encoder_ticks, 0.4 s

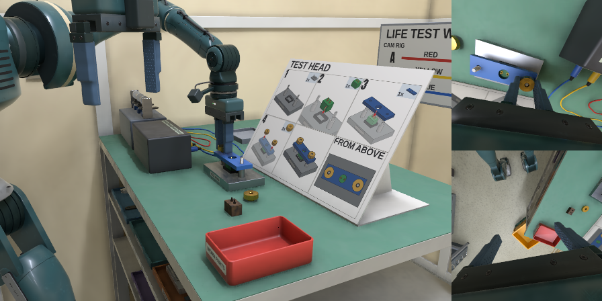R joints 104 6 -78 84 -77 104 -99, 415 42 1109, 0 0 -100, 0 100 0, 110. L joints -12 110 -8 112 101 -64 76, 353 447 917, 0 0 -100, -83 56 0, 27. Torso joints 381. Base. Camera 776 -363 1178, -44 85 -29, 89 46 -1
3235,2114,1160,2999,1172,3237,922,110,1916,3296,1952,3325,3200,1318,2916,27,381,0,0,2048

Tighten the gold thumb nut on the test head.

3234,2115,1159,3002,1172,3235,923,110,1934,3251,1963,3326,3167,1277,2296,0,383,0,0,2048
